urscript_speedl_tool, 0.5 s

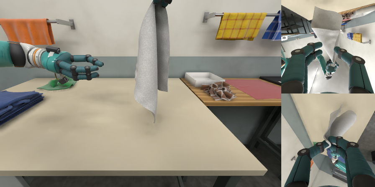R 50 -89 355, -31 88 37, 0 39 -92, 0, tips 0 -7 142, 12 8 144, -12 8 144. L -141 82 358, 99 16 -1, 5 -26 96, 30, tips 0 24 146, 12 -23 147, -12 -23 147. Base. Head 0 26. Camera 1074, 0 44 90, 100 0 0

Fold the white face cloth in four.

speedl(in_tool([0.000, 0.000, 0.000, 0.00, 0.00, 0.00]), a=5) # right
rq_move(255) # right
set_thumb([0.000, 0.000, 0.000]) # right
set_index([0.000, 0.000, 0.000]) # right
set_middle([0.000, 0.000, 0.000]) # right
speedl(in_tool([0.000, 0.000, 0.000, 0.00, 0.00, 0.00]), a=5) # left
rq_move(193) # left
set_thumb([0.000, 0.000, 0.000]) # left
set_index([0.000, 0.000, 0.000]) # left
set_middle([0.000, 0.000, 0.000]) # left
set_base([0.000, 0.000, 0.000])
set_head([0.00, 0.00])
